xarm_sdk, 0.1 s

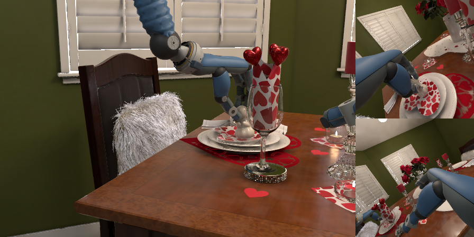R 750 -174 255, 14 94 -30, 96 -6 28, 154, tips 26 -17 196, 37 167 199, 7 168 200, -22 168 194. L 855 412 118, 41 6 -91, -90 -14 -42, 24, tips 26 -48 197, 37 -95 199, 6 -101 200, -22 -93 194. Camera 276 -578 343, 34 91 -22, 94 -35 0
right.set_servo_cartesian([749.7, -174.1, 255.0, 136.6, -65.8, 127.4])
right.set_gripper_position(850)
right.move_thumb(26.3, -17.3, 196.4)
right.move_index(37.1, 167.0, 198.5)
right.move_middle(7.0, 167.8, 199.6)
right.move_ring(-22.1, 168.4, 193.7)
left.set_servo_cartesian([855.4, 411.8, 117.8, -155.4, 0.0, -81.0])
left.set_gripper_position(135)
left.move_thumb(26.4, -47.9, 197.3)
left.move_index(36.8, -95.0, 199.5)
left.move_middle(6.3, -101.3, 199.6)
left.move_ring(-21.8, -93.1, 194.0)

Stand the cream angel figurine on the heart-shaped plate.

right.set_servo_cartesian([749.6, -174.5, 255.1, 136.5, -65.7, 127.4])
left.set_servo_cartesian([856.8, 410.8, 117.3, -156.1, 0.9, -81.3])
left.set_gripper_position(54)
left.move_thumb(25.8, -56.3, 195.3)
left.move_index(36.6, -93.3, 198.9)
left.move_middle(7.5, -94.2, 197.2)
